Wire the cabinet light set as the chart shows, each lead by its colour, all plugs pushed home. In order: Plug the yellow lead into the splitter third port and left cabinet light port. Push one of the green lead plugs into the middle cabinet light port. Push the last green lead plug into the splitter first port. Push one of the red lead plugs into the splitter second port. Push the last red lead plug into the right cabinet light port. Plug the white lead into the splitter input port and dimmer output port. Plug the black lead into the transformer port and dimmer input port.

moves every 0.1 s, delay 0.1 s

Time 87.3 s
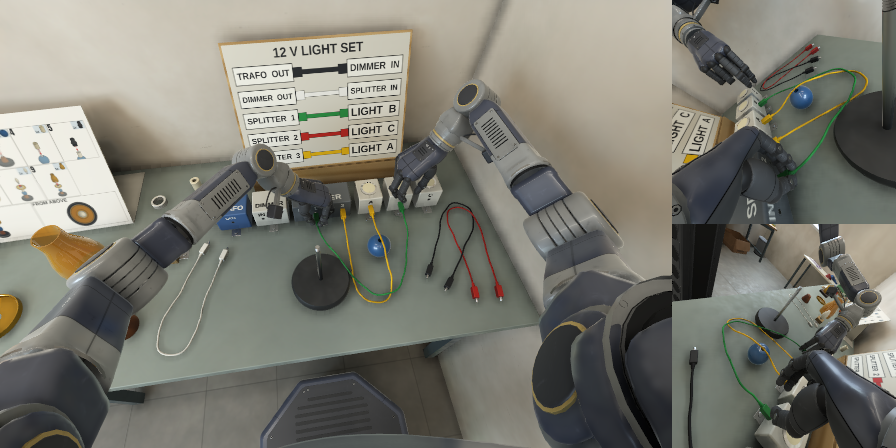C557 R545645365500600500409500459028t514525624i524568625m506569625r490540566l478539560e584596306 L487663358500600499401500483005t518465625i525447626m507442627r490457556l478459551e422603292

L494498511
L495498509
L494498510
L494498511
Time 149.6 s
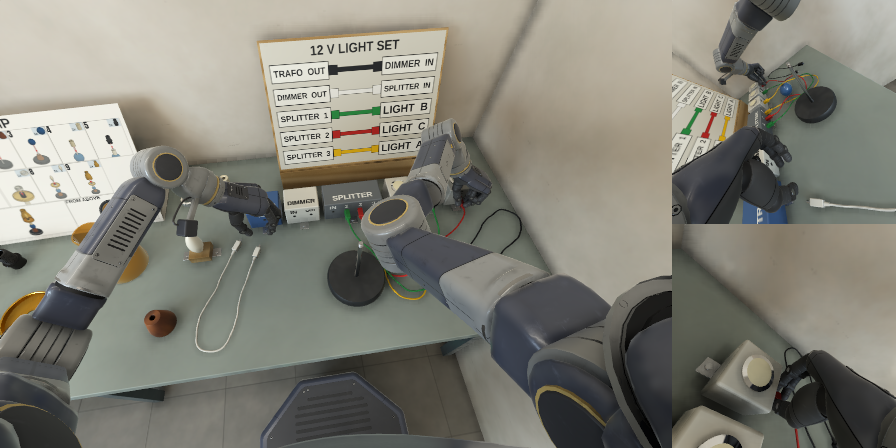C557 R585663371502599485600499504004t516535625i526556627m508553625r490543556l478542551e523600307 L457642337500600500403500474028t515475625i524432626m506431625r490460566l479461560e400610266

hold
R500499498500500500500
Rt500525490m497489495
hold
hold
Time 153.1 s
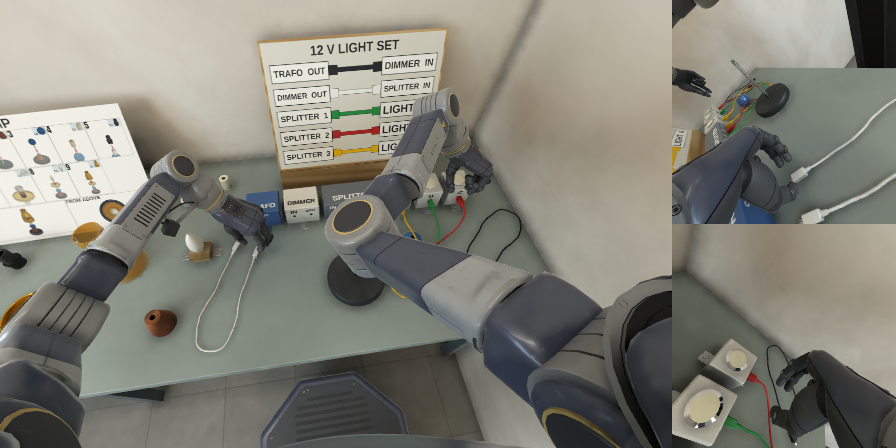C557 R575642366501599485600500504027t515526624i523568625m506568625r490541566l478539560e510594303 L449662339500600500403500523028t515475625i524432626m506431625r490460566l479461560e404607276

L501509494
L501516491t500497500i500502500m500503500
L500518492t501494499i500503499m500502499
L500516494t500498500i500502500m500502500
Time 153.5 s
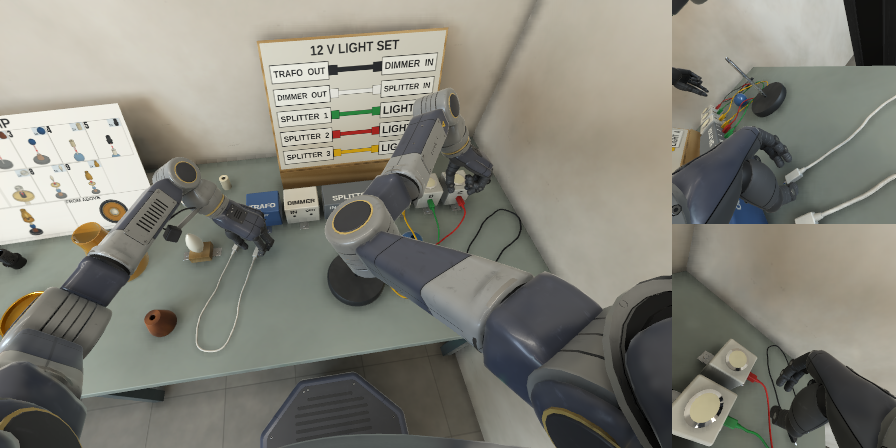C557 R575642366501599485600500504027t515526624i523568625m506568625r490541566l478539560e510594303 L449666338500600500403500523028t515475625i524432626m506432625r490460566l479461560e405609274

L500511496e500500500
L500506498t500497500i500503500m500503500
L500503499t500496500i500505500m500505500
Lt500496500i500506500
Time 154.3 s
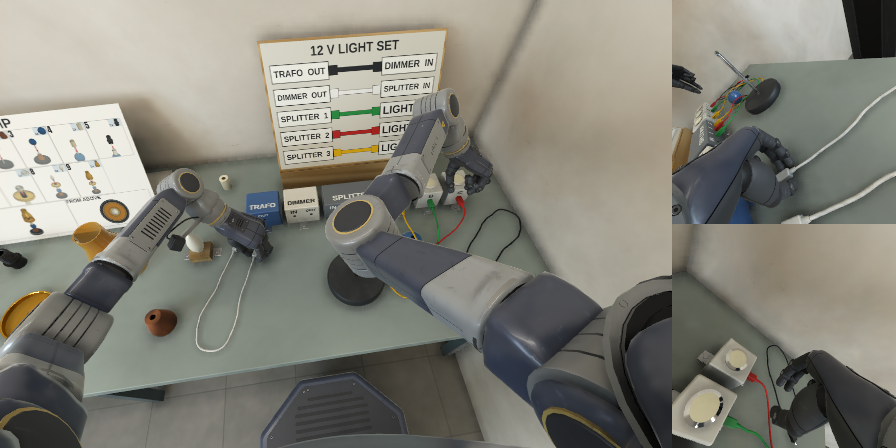C557 R575642366501599485600500504027t515526624i523568625m506568625r490541566l478539560e510594303 L448671337500600500403500523013t516469625i524442626m506441625r490460566l479461560e405610273

Lt499493499i500506500m500505500
Lt499498499m500502500
Lt500495498i499500499m500501499
Lt500486497i499504498m500505498r500500499l500500499
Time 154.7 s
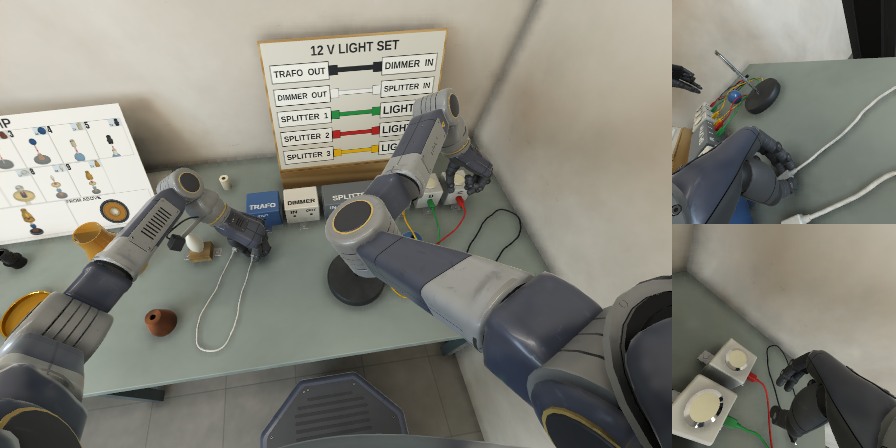C557 R575642366501599485600500504027t515526624i523568625m506568625r490541566l478539560e510594303 L448671337499600500403499523008t515469625i524447626m506444626r490460566l479461560e405610273

Lt501480495i498506497m499508497r500500497l501500497
R498500499500499500500 L502501499t501479494m499509497
R488500497500494500500 L502495498i498507497m499508496r500500497
R476500495500487501500 L501484498t501480493r500500497l501500498
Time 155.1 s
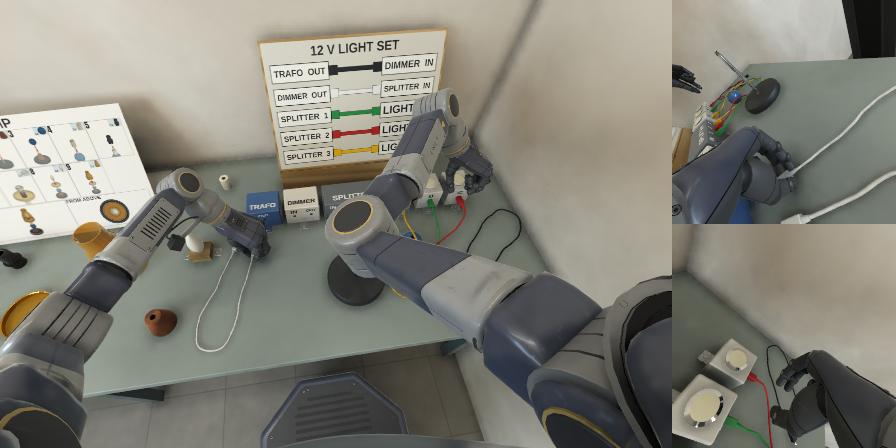C557 R574642366501599485600500506027t515526624i523568625m506568625r490541566l478539560e509595301 L448670336499600500403499523006t515467625i523446625m506445626r490460563l479461557e405610273

R464499492501480501500 L497469497500496500500l500500498
R456499491502476500500e473510462 L493458494500490500500m500509496r500500497l500500498
R453499490502475500500e475509460 L487455489500484500500r500500497l500500498
R452499490501475501500e480509461 L481458485500480500500
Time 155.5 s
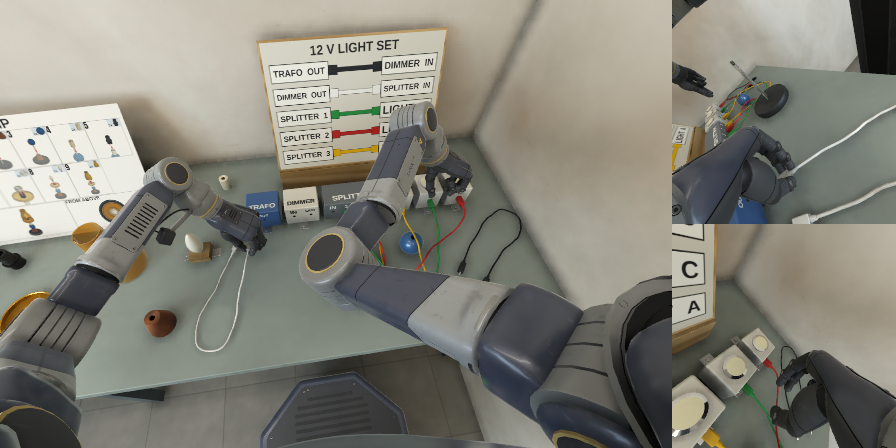C557 R560643364504599487595500532027t515526624i523568625m506568625r490541566l478539560e500599289 L447659335500600500401500516006t515466625i523446625m506444626r490460560l479461555e401609269

R453500491501475501500e485508463 L476469482500476499500r500499498l500499498
R454501491501475501500e489507464 L472480479500474499500
R454500491501474502500e492507466 L470489477500474500500
R454500491501474502500e494506469 L469493477500474500500r500499499l500499499
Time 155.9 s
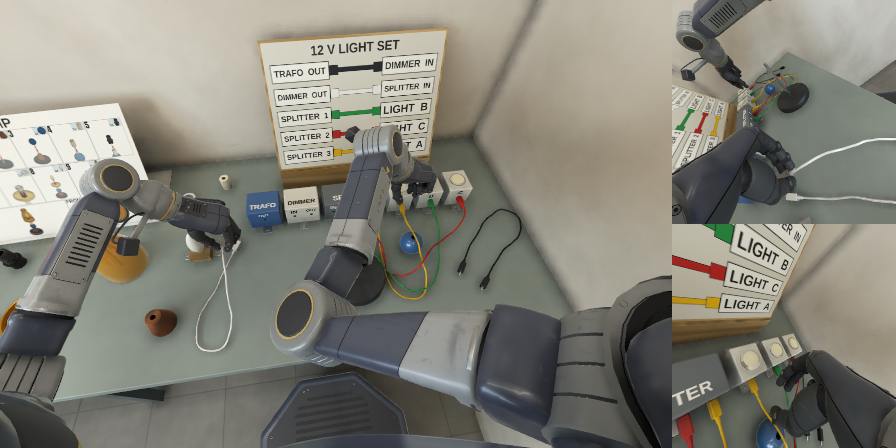C557 R539643360508599491575500566027t515526624i523568625m506568625r490541566l478539560e493603272 L436645328500600501402501481006t515466625i523446625m507444626r490459558l479460553e396612253

R455500491501475502500e496505472 L468496477499474500500
R454500491501475502500e498504475 L469498477499475500500
R454500491501475502500e500504478 L475499481500480501500r499499499l500499499
R455500491500475502500e500503481 L481499486500485501500
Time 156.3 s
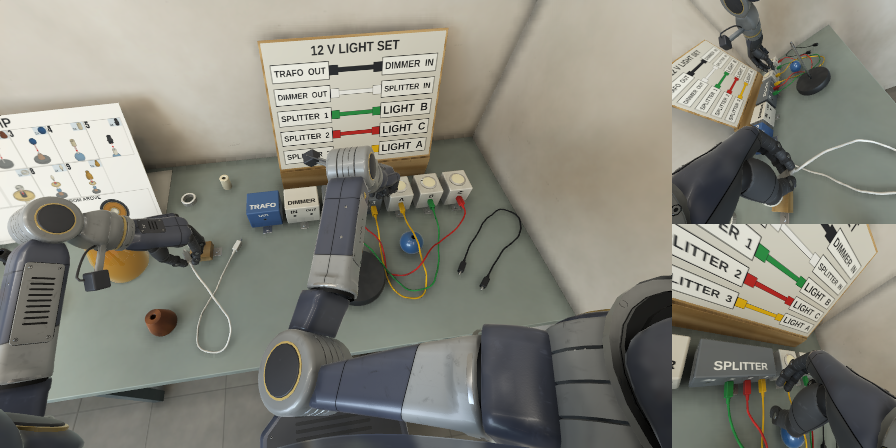C557 R518643357508600496544500590027t515526624i523568625m506568625r490541566l478539560e491605259 L422643318501600501417501444006t515466625i523446625m507444626r490459557l478459552e400619235

R455500492500474502500e501503485 L490499492499492500500
R454500492500474502500e501503488
R454500491500475502500e501502490
R454500491500475502500e501501494
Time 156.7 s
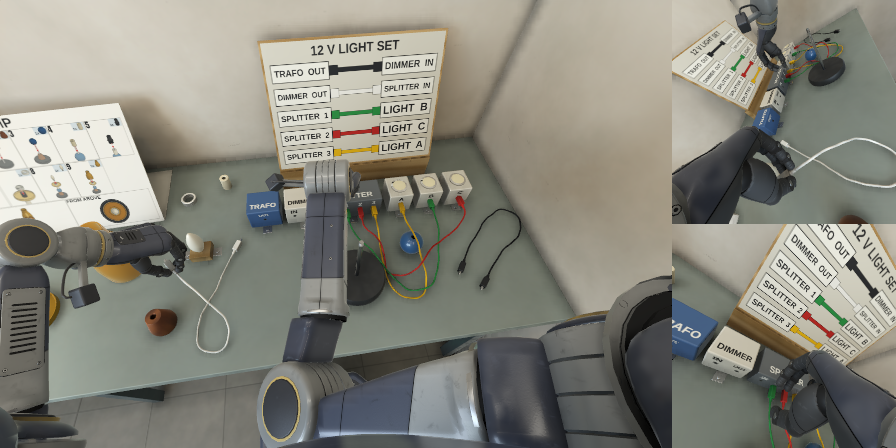C557 R497643354507600499506500600027t515526624i523568625m506568625r490541566l478539560e491607252 L416643314501600500426501433006t515466625i523446625m507444626r490458556l478458551e403621229

R455500491500475502500e500500497
R455500491500475502500e499499501
R454500492500474502500e498497504
R455500492500474502500e497496507
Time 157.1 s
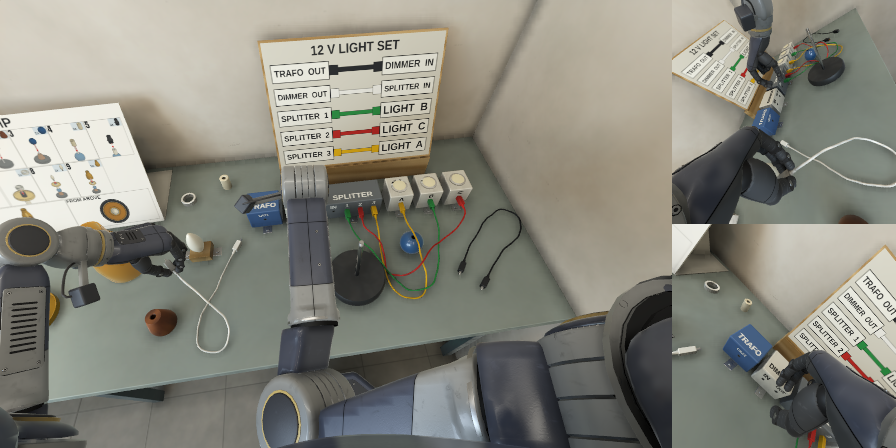C557 R476643350505600501468500595027t515526624i523568625m506568625r490541566l478539560e492607250 L416643314500600500426500433006t515466625i523446625m507444626r490458556l478458551e403621230

R456501492499475502500e497495510
R456503492499475502500e497495513
R459508492499475502500e497495515
R463515492499475502500e499496518
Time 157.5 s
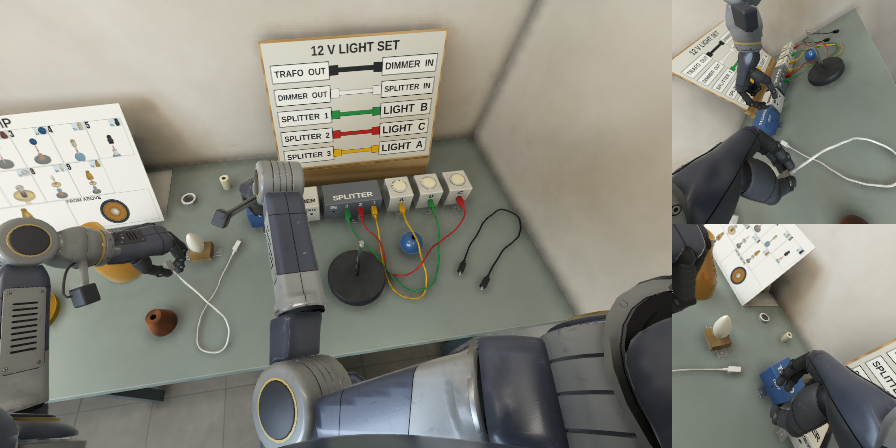C557 R456644347502600502434500575027t515526624i523568625m506568625r490541566l478539560e490605254 L416643314500600500426500433006t515466625i523446625m507444626r490458556l478458551e403621229

R468524494499474502500e502498522
R474531495499475501500e504499525
R482531496499481501500
R490525497500487501500
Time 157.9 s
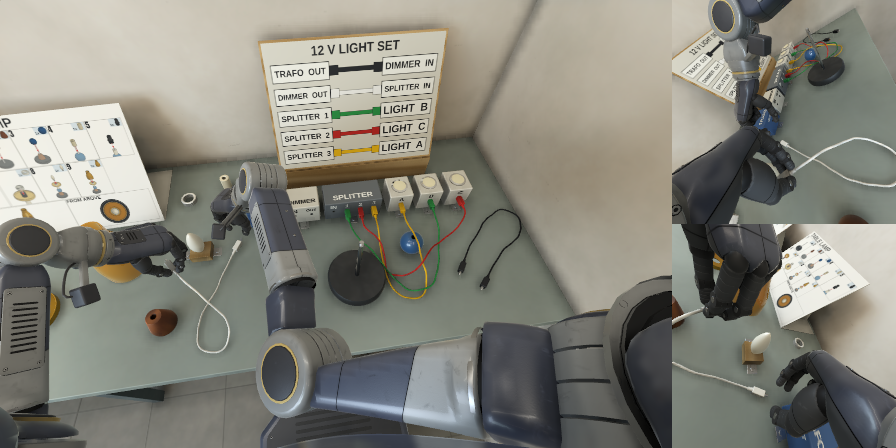C557 R439656344501600500408501540027t515526624i523568625m506568625r490541566l478539560e491604265 L417643314500600500426500433006t515466625i523446625m507444626r490458556l478458551e403621229

R496515498500492501500
R500505499
hold
hold
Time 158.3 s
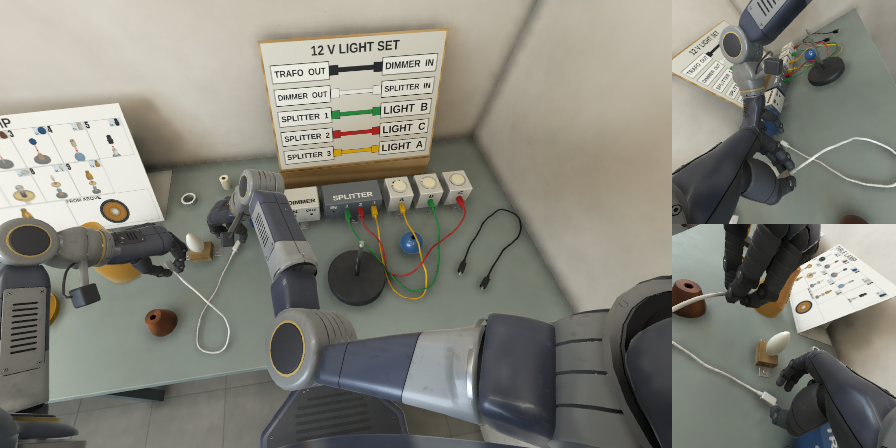C557 R437661344500600500405500531027t515526624i523568625m506568625r490541566l478539560e492604268 L417643314500600500426500433006t515466625i523446625m507444626r490458556l478458551e403621229

hold
hold
hold
R501499500
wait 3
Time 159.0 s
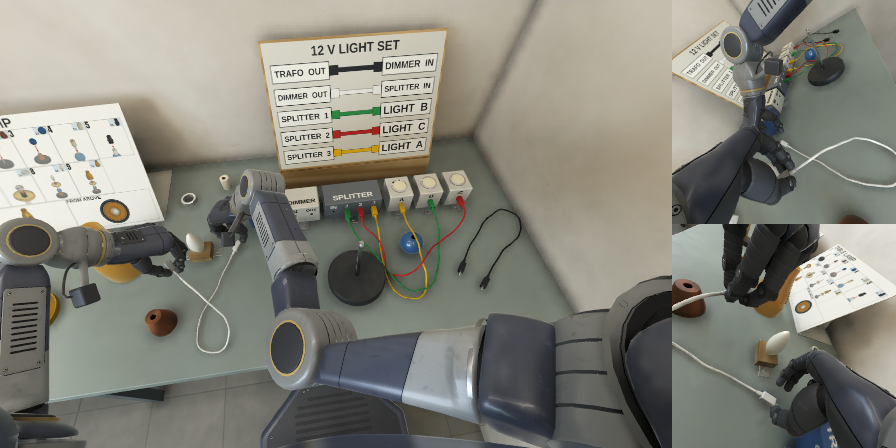C557 R437661344500600500405500531027t515526624i523568625m506568625r490541566l478539560e492604268 L417643314500600500426500433006t515466625i523446625m507444626r490458556l478458551e403621229

R499509495
R497518492501501500500t500502500i500498500m500498500
R497519493t500504499r500500499l501500499
R498515495t500502500m500498500r500499500l501500500
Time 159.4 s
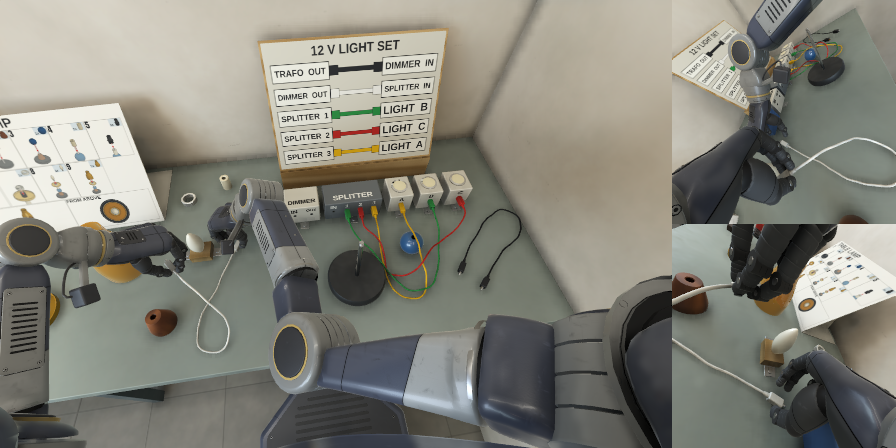C557 R436667342500600500405500532026t515527624i523567625m506567625r490541566l478539560e493605267 L416643314500600500426500433006t515466625i523446625m507444626r490458556l478458551e403621229

R500510497500500500500t500505499i500497499m500498499r500500499l500500499
R501506498t500499501i501500500m500499500r499500500l500501500
R501503500t500503499i500497499m500498499r500500499l500500499
Rt500498501i500501501m500500501r500500501l500500501
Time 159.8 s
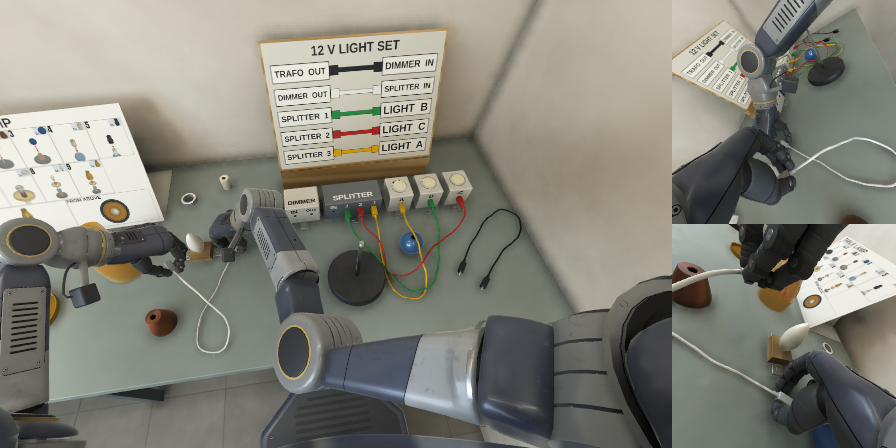C557 R435671341500600500405500532021t515529624i524565625m506565625r490540566l479539559e494607268 L416643314500600500426500433006t515466625i523446625m507444626r490458556l478458551e403621229

hold
Rt500501501i500498501m500497501
Rt500503500i500495500m500495500
Rt500504500i500494500m500494500
Rt500505500i500493500m500494500
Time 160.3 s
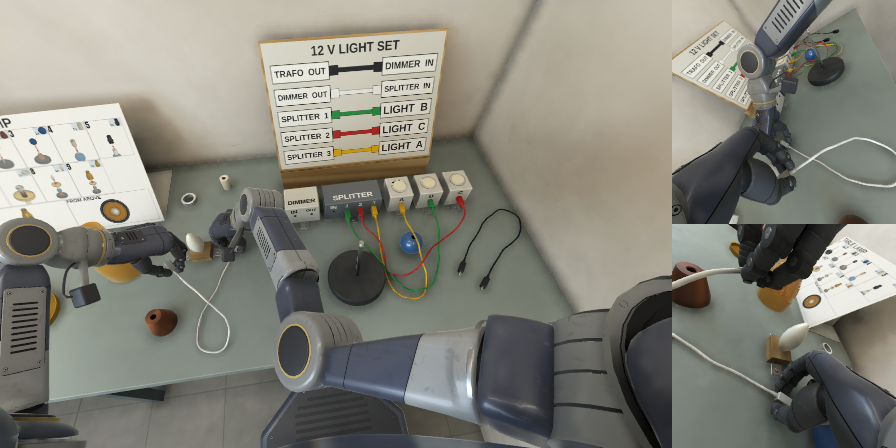C557 R435671342500600500405500532016t515531624i524562626m506562625r490540566l478539560e494607268 L416643314500600500426500433006t515466625i523446625m507444626r490458556l478458551e403621229

Rt500505500i500494500m500495500
Rt499505500i500494500m500494500
Rt499501499i500493499m500500499
Rt500508498i499496499m500497498r500500499l500500499
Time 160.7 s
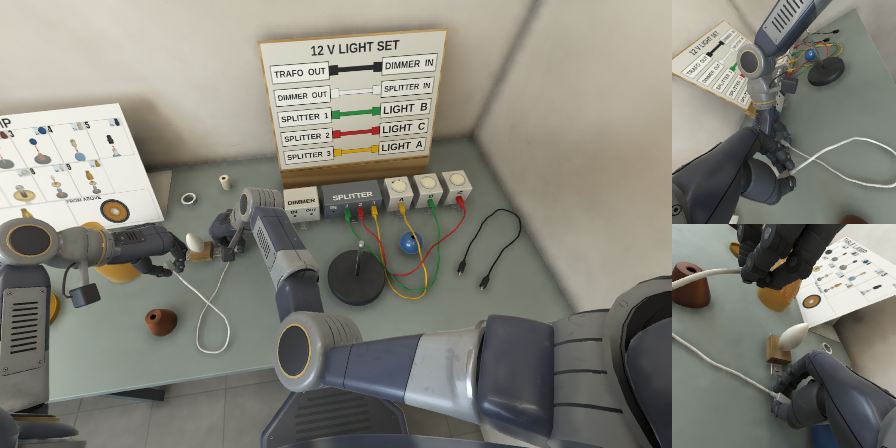C557 R435671342500600500405500532009t515532625i524556626m506557626r490540566l478539560e494607268 L416643314500600500426500433006t515466625i523446625m507444626r490458556l478458551e403621230

Rt501514495i499495497m500494496r500500497l501500497
Rt502519494i498494497m500492497
R502499499m499492497r500500497
R502492498i498492497r500500497l501500497
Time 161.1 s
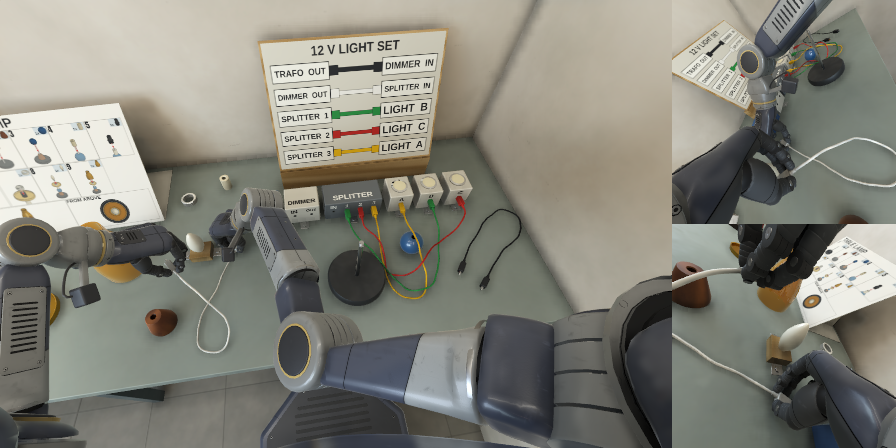C557 R435671341500600500405500532007t515535624i524555626m507557625r490540564l479539558e494607268 L416643314500600500426500433006t515466625i523446625m507444626r490458556l478458551e403621229

R502481499m499491496r500500497
R505467500500498500500r500500497e492491497
R510457500500494500500r500500497l500500498e490489498 L503499499
R519455501500491500500e493490502 L509498502500503501500
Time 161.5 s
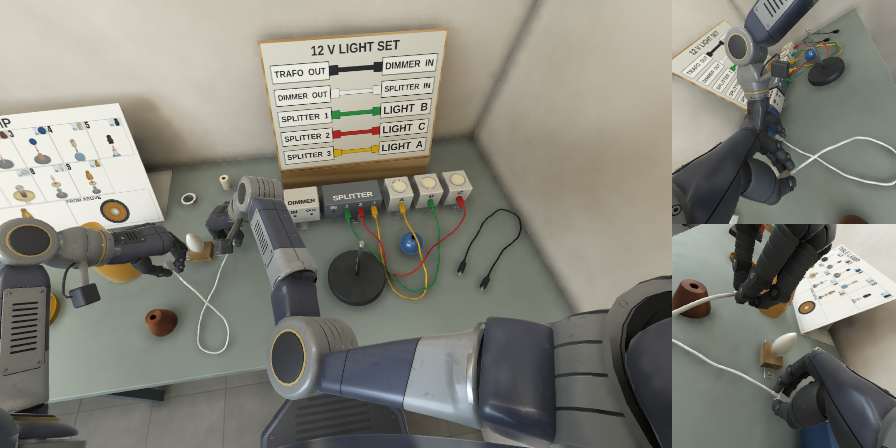C557 R437661341500600500405500530006t516535624i524555626m506557626r490540560l479539555e493605266 L417643314500600500426500433006t515466625i523446625m507444626r490458556l478458551e403621229

R528458503500490500500r500501497l500500498 L517496506500506501500
R540468505500490500500 L524494510500509500500
R549481506499490500500 L528494514501512500500
R554491507499491500500r499501499l500501499e508504516 L529495519501514500500e486489529
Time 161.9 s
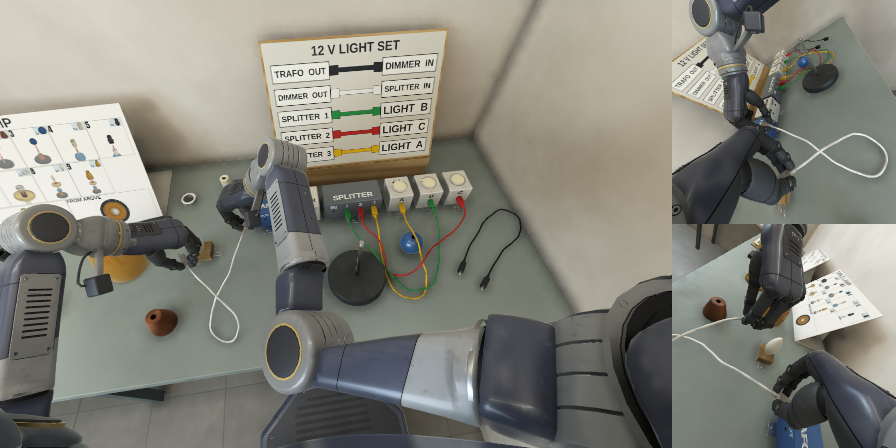C557 R453644343500600501401499514006t516535624i524555626m506557626r491541557l479539553e492604269 L426641319500600500417500444006t515466625i523446625m507444626r490458556l478458551e400619237

R555497507500491499500e509504517 L527497523500514500500
R555500506500491499500e512506519 L522499526500514500500
R556501506499492500500r500501499l500501499e515506521 L518501529501514500500
R555505506499491500500e517506523 L514503533501513500500
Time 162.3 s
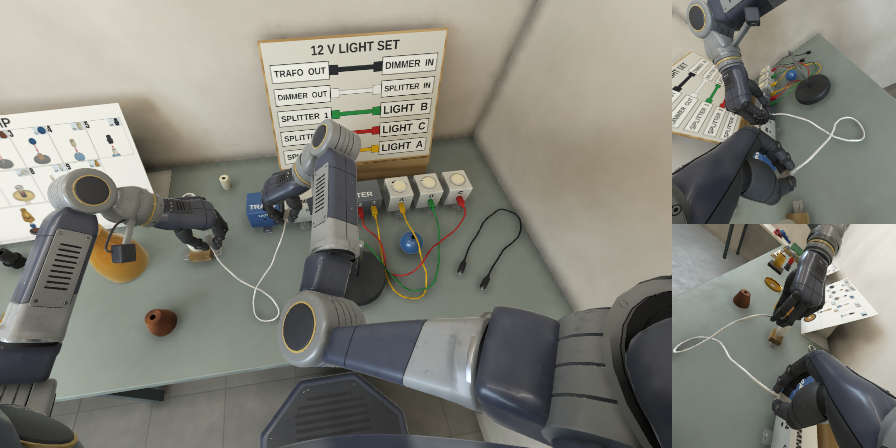C557 R474643346500600501400500502006t516535624i524555626m506557626r490542557l479540552e496605274 L435640329500600500408500461006t515466625i523446625m507444626r490458556l478458551e396614248

R553510506500490500500e519506523 L511504535500513500500
R545523505500490500500 L509505535500513500500
R535534505499490499500 L508505535501513500500
R524537508499491499500 L508505535501512500500
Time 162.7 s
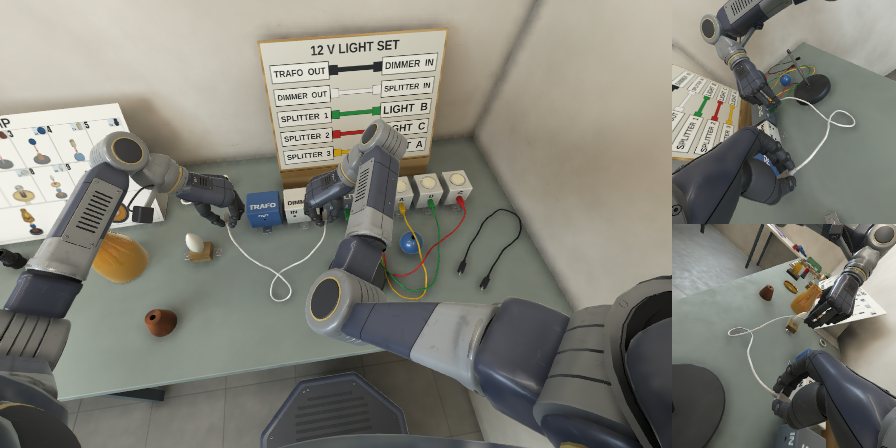C557 R495651349500600500401500487006t516535624i524555626m506557626r490542556l478541551e504609282 L439643344500600500402500480006t515466625i523446625m507444626r490458556l478458551e396606267

R514533512500493500500 L508505534501512500500
R506521512501496500500 L507504527500510501500
R501508511 L505502519500507501500
R499501506 L502500510501504500500
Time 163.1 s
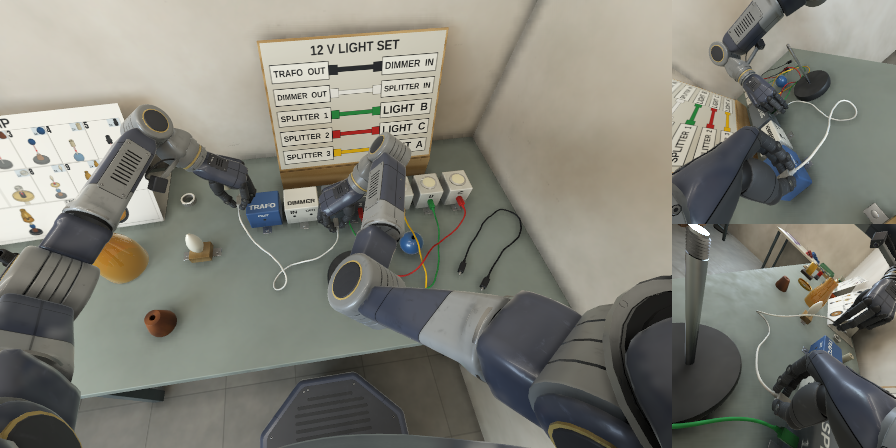C557 R500663353500600500402500479006t516535624i524555626m506557626r490542556l478541551e511611288 L442645358499600500400499497006t515466625i523446625m507444626r490458556l478458551e404597284

R499499501500500500500 L501500502
hold
hold
R501500500 L500499499
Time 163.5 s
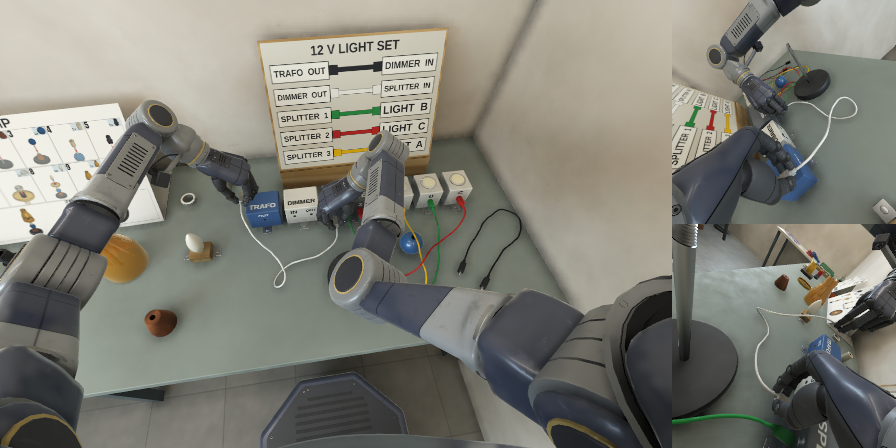C557 R500663355500600500402500479006t516535624i524555626m506557626r490542556l478541551e512610290 L443645360500600501400500499006t515466625i523446625m507444626r490458556l478458551e407595288

hold
R501499499
Rt501519493i498490496m499490495r500501500l500501500
R500500501t502522491i497488495m499488494
R499501503500499500500t502523491
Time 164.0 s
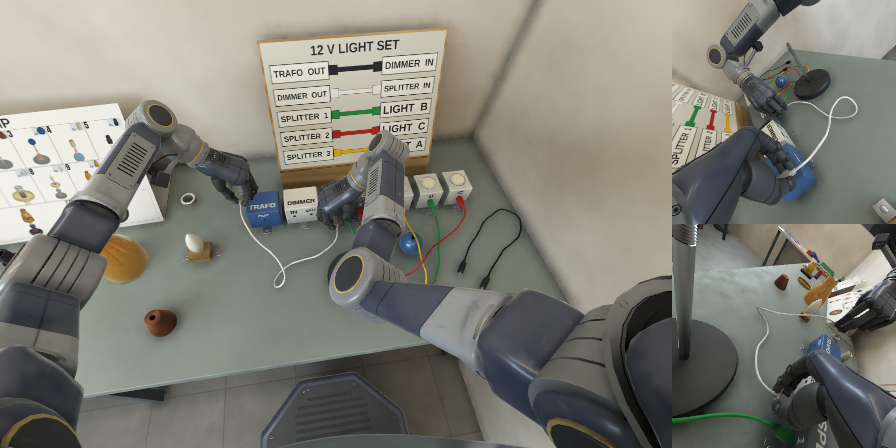C557 R500663355500600500402500479006t516535624i524555626m506557626r490542556l478541551e512610290 L443645360500600500400500499006t515466625i523446625m507444626r490458556l478458551e406595288

R499500504
R500500504
R500500503
R499499501
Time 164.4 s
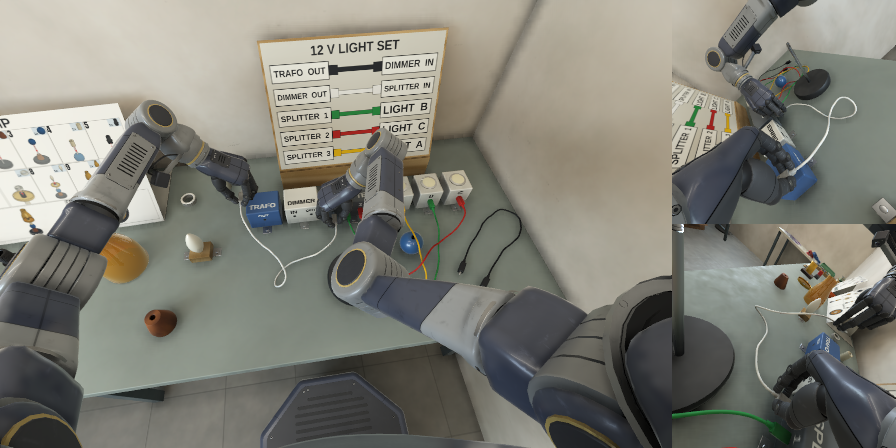C557 R499664357500600500403500478006t516535624i524555626m506557625r490543556l478542551e513609292 L443645360500600501400500499006t515466625i523446625m507444626r490458556l478458551e406595288

R499498501
R500498501
R502498501
hold
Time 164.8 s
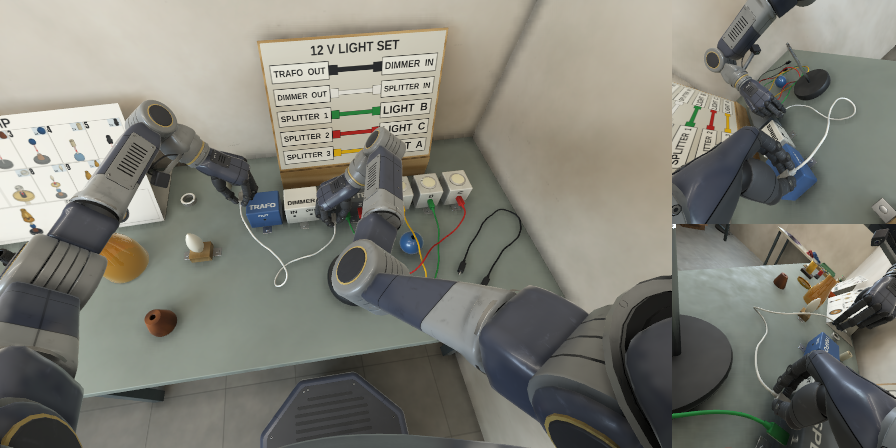C557 R499664358500600499403500478006t516535624i524555626m506556625r490543556l478542551e513608293 L443645360500600501400500499006t515466625i523446625m507444626r490458556l478458551e406595288

R503498500
R503500500
hold
R501501500
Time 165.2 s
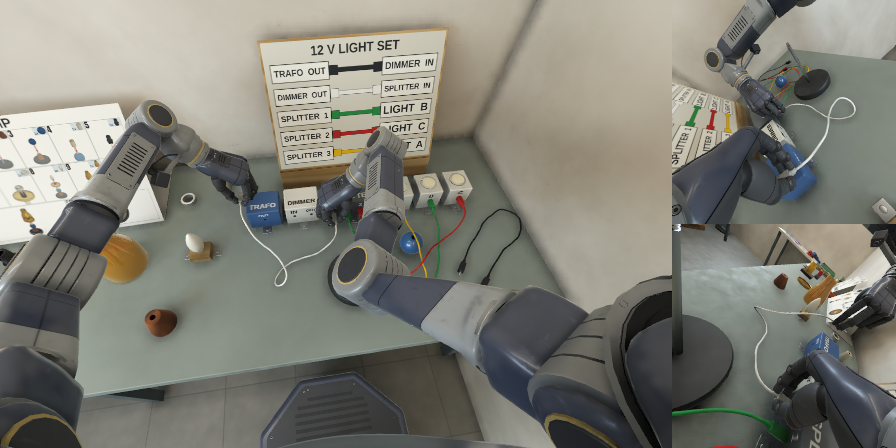C557 R499664358500600499403500477006t516535624i524555626m506557626r490543556l478542551e513608293 L443645360500600501400500499006t515466625i523446625m507444626r490458556l478458551e406595288

R500501500
R500500500
R500499500
R501498502
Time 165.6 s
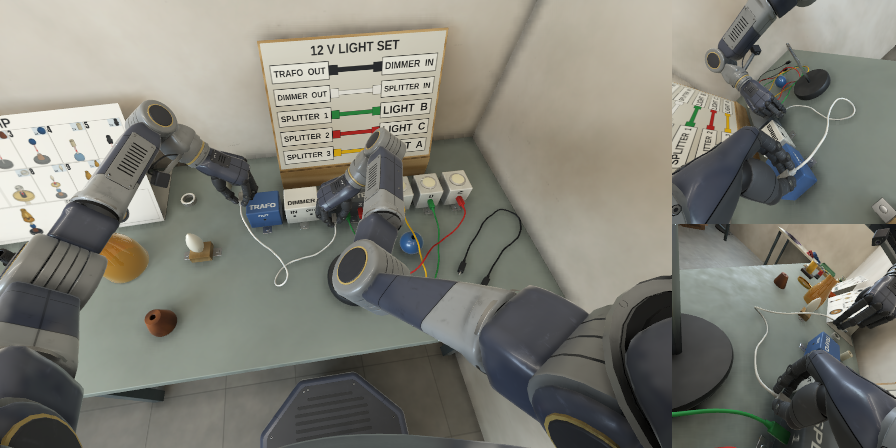C557 R499664358500600500403500478006t516535624i524555626m506557625r490543556l478542551e513608293 L443645360500600501400500499006t515466625i523446625m507444626r490458556l478458551e406595288

R502497504
R503497505
R502498506
R502498508
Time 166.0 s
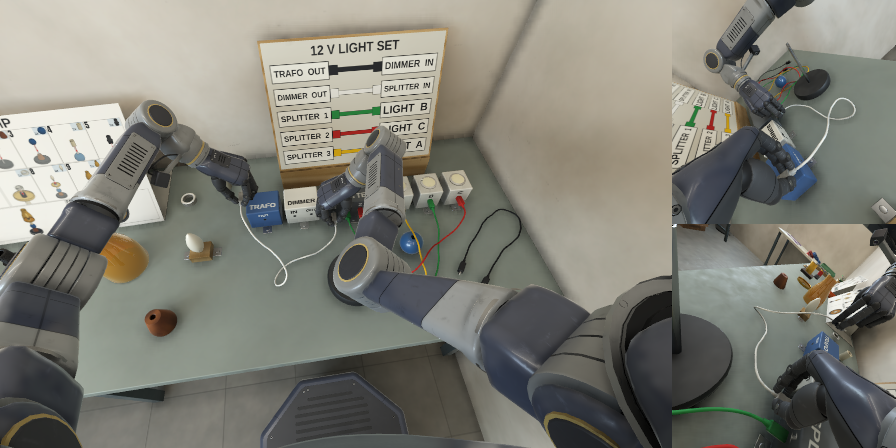C557 R499664358500600499403500477006t516536624i524555626m506557626r490543556l478542551e514608294 L443645360500600501400500499006t515466625i523446625m507444626r490458556l478458551e407595288

R502498509
R502498510
R503497511
R503497512
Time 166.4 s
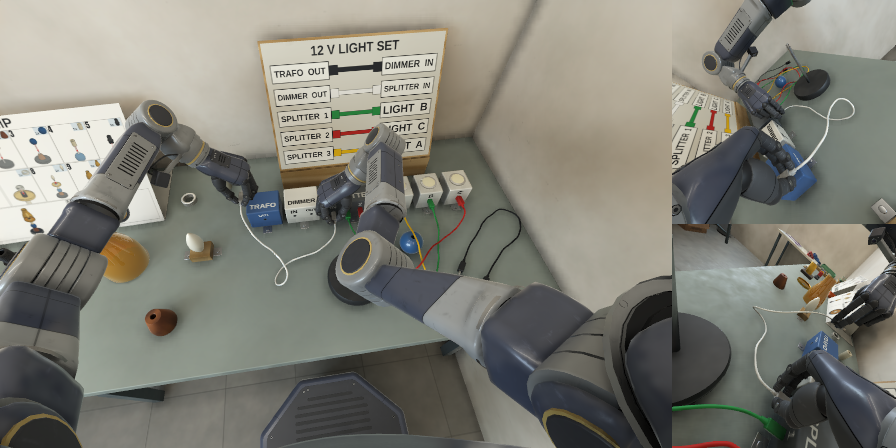C557 R499664360500600498403500477006t518537624i525557626m506558626r490543556l478542551e515607297 L443645361500600501400500499006t515466625i523446625m507444626r490458556l478458551e407595289

R502498513
R502498512
R502498514 L501500500
R501500501500500500500
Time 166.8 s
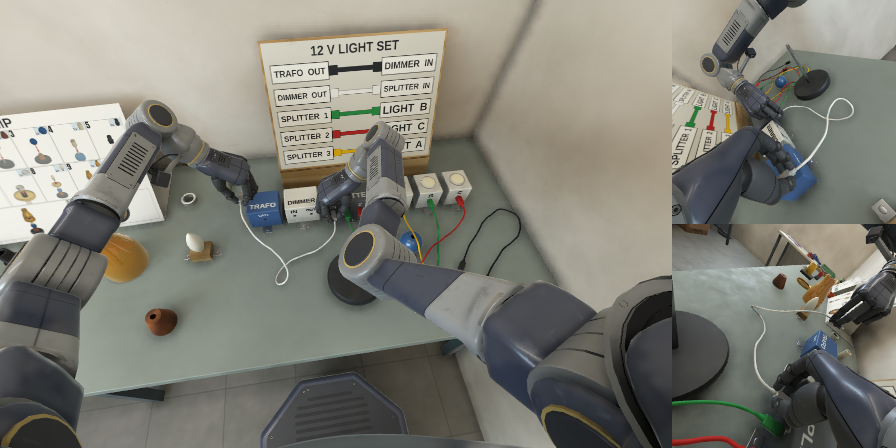C557 R499664362500600497403500476006t519538624i525558626m506559626r490543556l478542551e516605300 L443645361500600501400500499006t515466625i523446625m507444626r490458556l478458551e407595289

R501500500
hold
hold
hold
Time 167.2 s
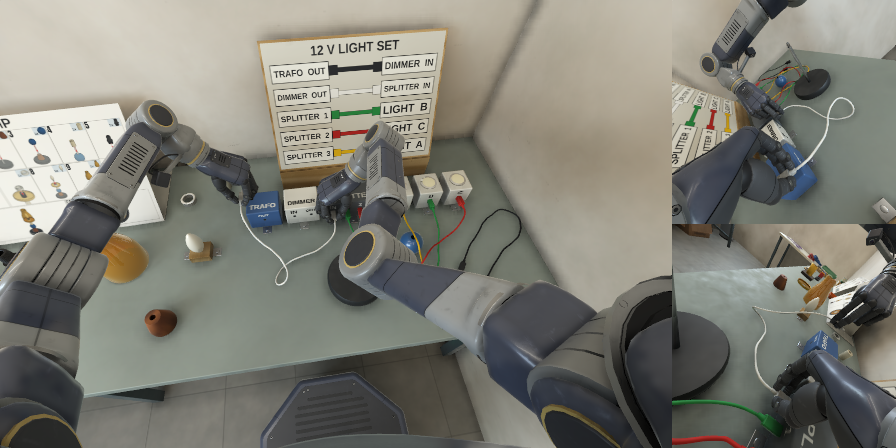C557 R499664360500600496403500475005t518538624i525558626m506558626r490543556l478542551e516605298 L443645360500600500400500499006t515466625i523446625m507444626r490458556l478458551e407595288

hold
R501500502
R501500500
R502500498
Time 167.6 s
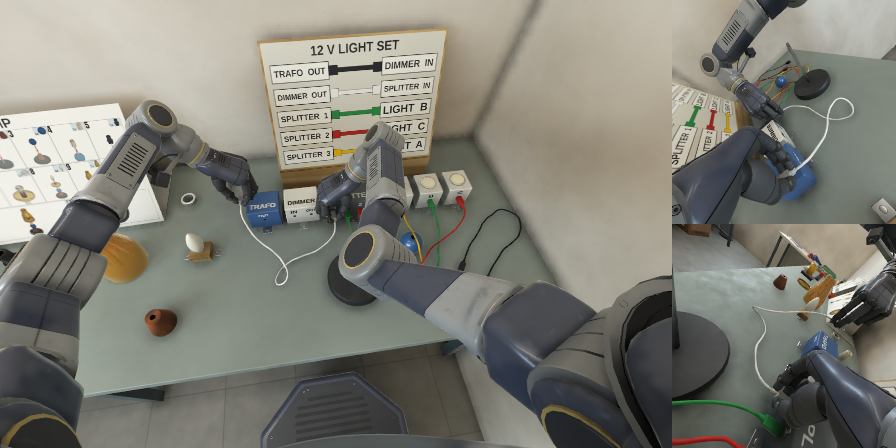C557 R499664360500600497403500476005t518538624i525558626m506558626r490543556l478542551e515606298 L443645360500600501400500499006t515466625i523446625m507444626r490458556l478458551e406595288

R502500496
R502500495
Rt500518493i497487495m500488494
Rt501520492i497486495m500487494
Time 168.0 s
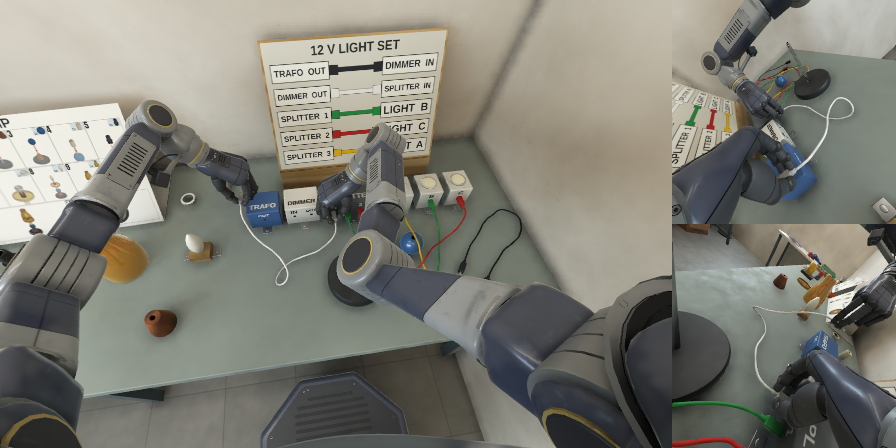C557 R499664359500600498403500476005t516537624i524557626m505558626r490543556l478542551e515607296 L443645360500600500400500499006t515466625i523446625m507444626r490458556l478458551e407595287

hold
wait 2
R501499499500500500500
hold
Rt501522491m500486493
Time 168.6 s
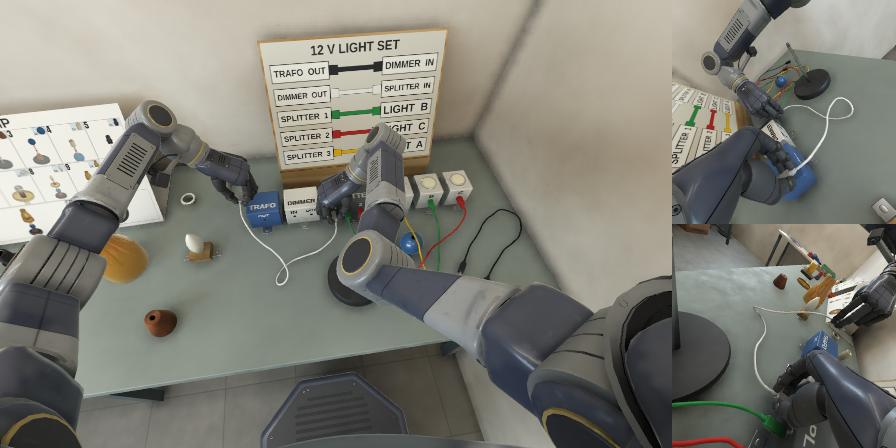C557 R499664359500600498403500476006t516537624i524556626m506558626r490543556l478542551e515607296 L443645360500600500400500499006t515466625i523446625m507444626r490458556l478458551e406595287

hold
hold
hold
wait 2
Rm498487494
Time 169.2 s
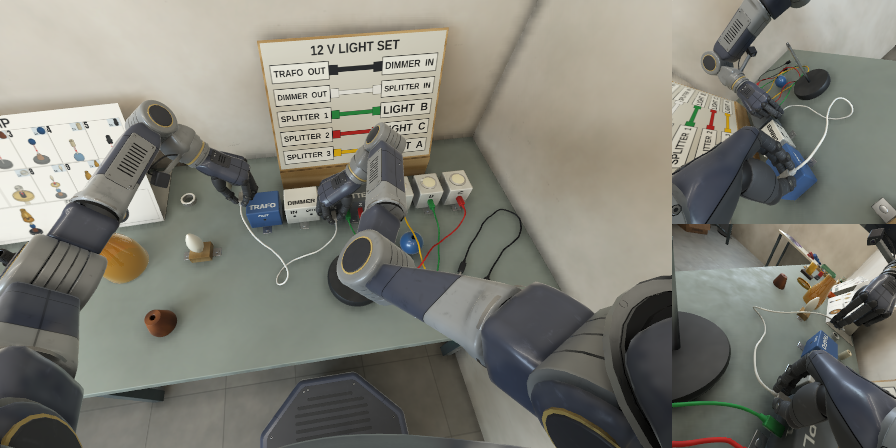C557 R499664360500600498403500476006t516536624i524556626m508558626r490543556l478542551e515607296 L443645360500600500400500499006t515466625i523446625m507444626r490458556l478458551e406595288

Rt501514495i498493497m498492496r500499502l500499501
Rt499501499i499503499m499501498r500499504l501498505
Rt499493500i500509499m500507499r500498505
Rt499491500i500509499m500507499
Rt499491501i500508500m499506500l500500502
Rt500496500i500503500m499502500r500500502l500500502
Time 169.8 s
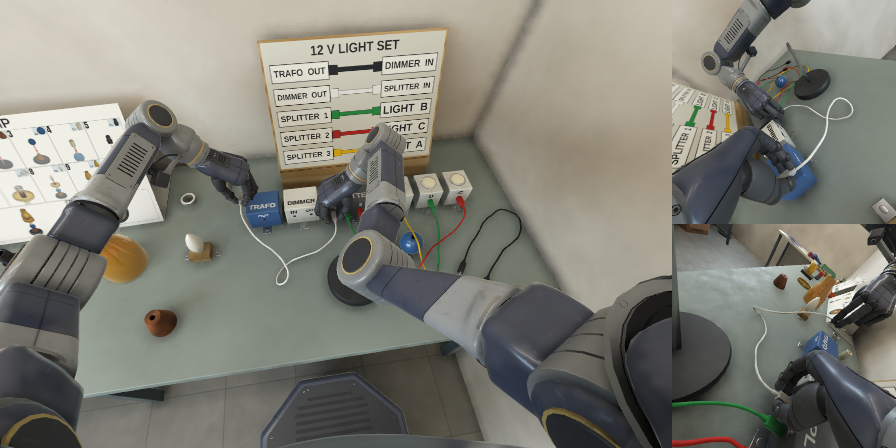C557 R499664359500600498403500476017t515532624i524563625m507564625r490541561l479540556e515607296 L443645360500600501400500499006t515466625i523446625m507444626r490458556l478458551e406595288

hold
R501498499i500499500r500500502l500500502 L504499498
R501491497r500500502 L514498495
R502481494500501500500r500500502 L526498491500499500500
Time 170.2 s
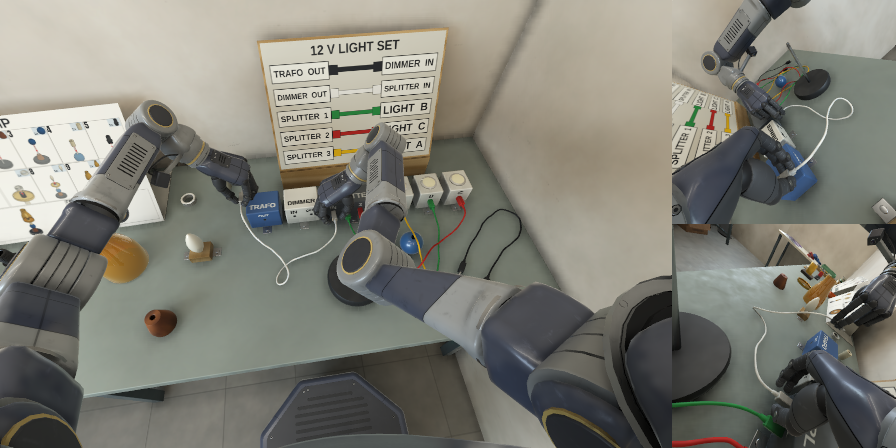C557 R499663359500600498403500476023t515528624i524566625m506566625r490541563l478540558e514607296 L444645360500600501400500499006t515466625i523446625m507444626r490458556l478458551e407596287

R508468493500506500500l501500501 L537498487500498500500
R517461494500513500500r500499501 L544497485500498500500
R531466492500519500500r500499501 L547498485e508509499
R543477490500523500500t500499500i500501500m500501500l500499500e498505492 L547501486500498500500e510507501
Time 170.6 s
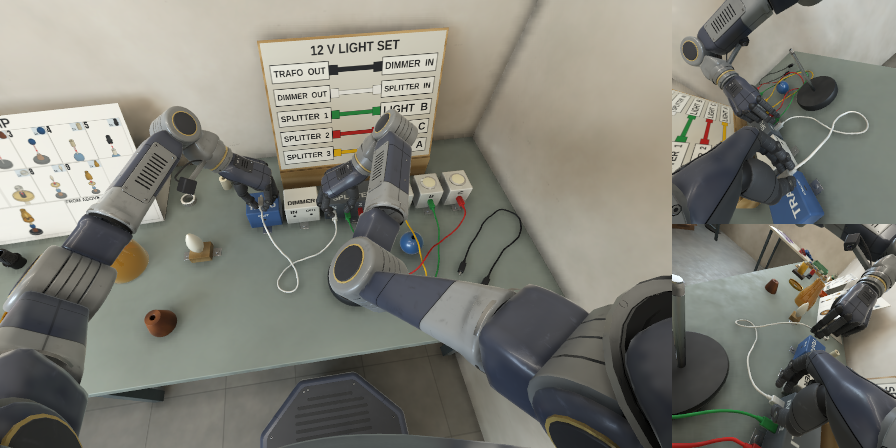C557 R503651358500600498401500486023t515528624i524565625m506566625r490541565l479540559e512607293 L458644355499600500400500497006t515466625i523446625m507444626r490458556l478458551e409600286

R550489489500525500500e502507493 L547506486500498499500e513509501
R552497489500525500500t500498500i500502500m500502500e506509494 L543513486500498499500
R553501488500524500500e509510496 L535525489
R550502489500522499500i500502500e509508498 L525533493500499500500
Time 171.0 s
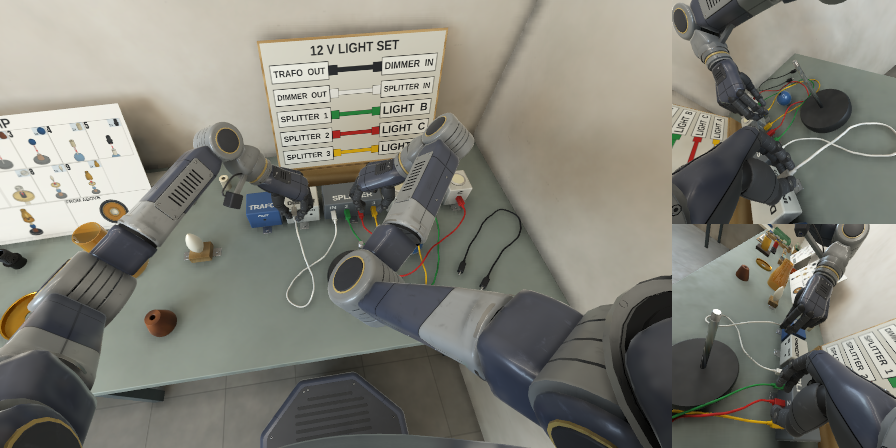C557 R523645353499600499403499523025t515527624i524566625m506567625r490540566l479539559e512611289 L478648349500600500400500494006t515466625i523446625m507444626r490458556l478458551e413604285

R541502491500518499500m500501500e508505500 L515534501500499500500
R530502493500513499500e506503501 L508528509
R515501496500507499500 L503517511
R504500498 L500506509501499500500
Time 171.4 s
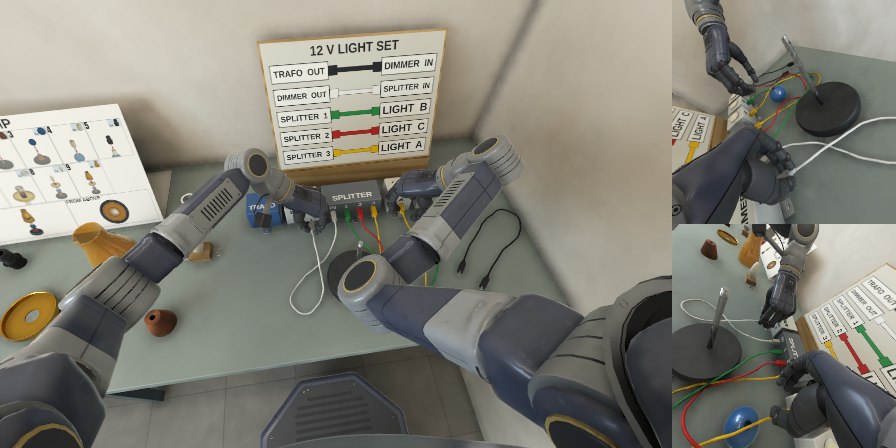C557 R542646349500600499414500550028t515526624i524568625m506568625r490540566l479539559e515614289 L486663351500600500400500493006t515466625i523446625m507444626r490458556l478458551e421608287

L499500505
L499499501
hold
hold
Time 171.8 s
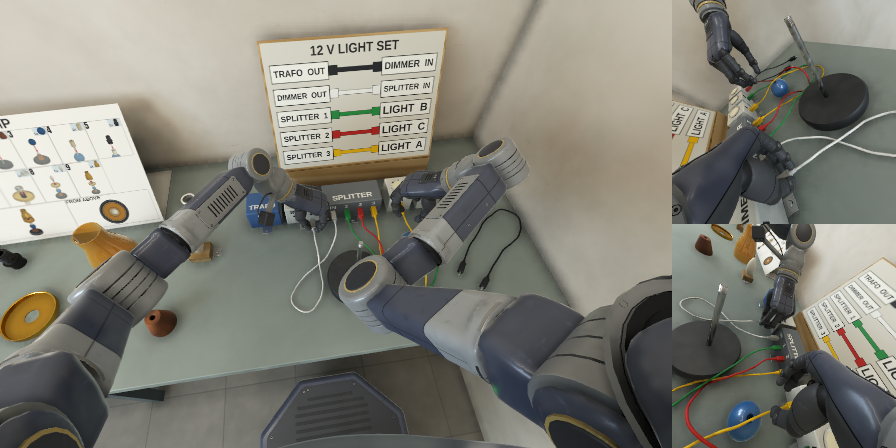C557 R542646349500600499414500551028t515526624i524568625m506568625r490540566l479539559e515614289 L486664353500600500400500492006t515466625i523446625m507444626r490458556l478458551e422607288

hold
hold
hold
R499499499
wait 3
L499500501498501500500t502476491i498511496m499512494r500499500
